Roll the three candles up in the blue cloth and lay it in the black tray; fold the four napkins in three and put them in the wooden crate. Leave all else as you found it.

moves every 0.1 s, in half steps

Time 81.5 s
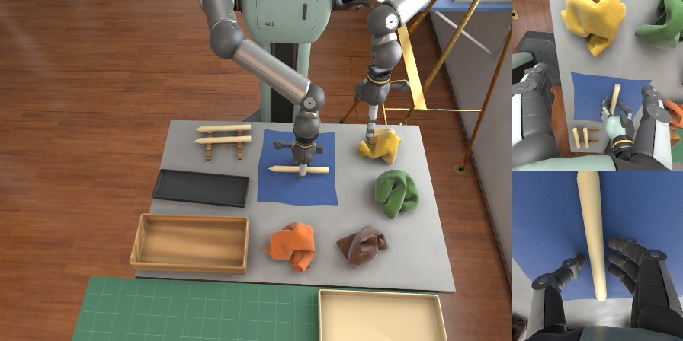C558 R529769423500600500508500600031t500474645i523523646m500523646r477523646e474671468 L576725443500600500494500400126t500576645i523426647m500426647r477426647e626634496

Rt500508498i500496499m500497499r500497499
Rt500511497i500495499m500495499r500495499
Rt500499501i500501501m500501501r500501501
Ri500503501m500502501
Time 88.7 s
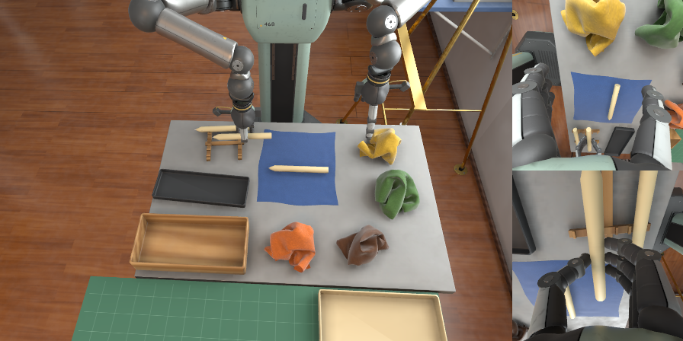C558 R484755448500600500501500600017t500483644i523517646m500517646r477516646e423656480 L576725443500600500494500400126t500576645i523426647m500426647r477426647e626634496

R581498479500504498500e574504466
R579500479e574504470
R579500479500504500500
R579498479
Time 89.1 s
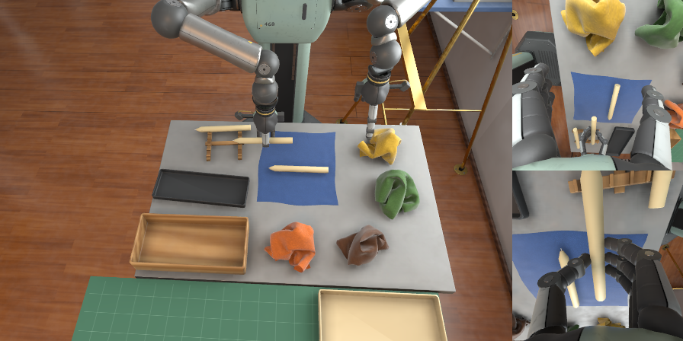C558 R501755443500600501503499600017t500483644i523517646m500517646r477516646e439657473 L576725443500600500494500400126t500576645i523426647m500426647r477426647e626634496

R581498479498504500500
R579498479
R577500481500504498500
R573502482500504498500
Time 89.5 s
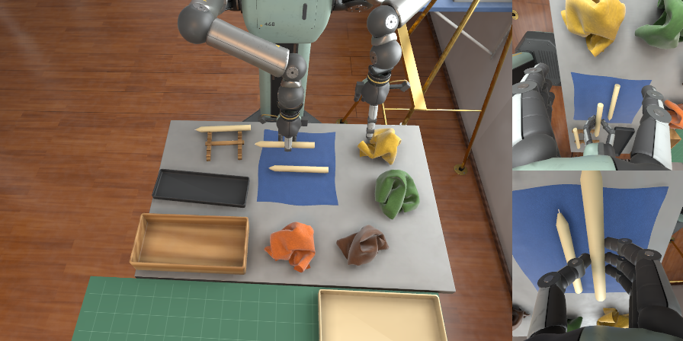C558 R519755439500600501506499600017t500483644i523517646m500517646r477516646e456659470 L576725443500600500494500400126t500576645i523426647m500426647r477426647e626634496

R559508484
R539516490498502500500
R522524495
R508528498
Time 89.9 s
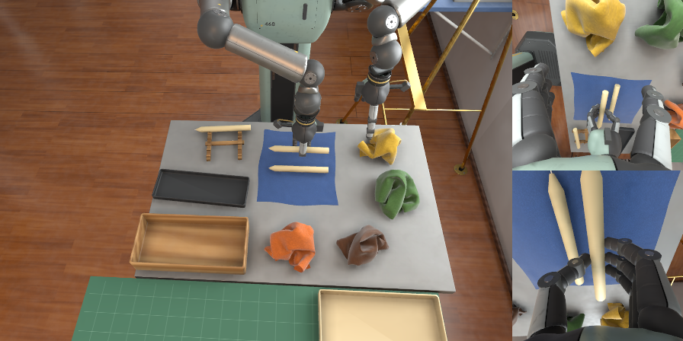C558 R529759436500600500508500600017t500483644i523517646m500517646r477516646e467663469 L576725443500600500494500400126t500576645i523426647m500426647r477426647e626634496

R500526502
R496520502
R496512502
hold
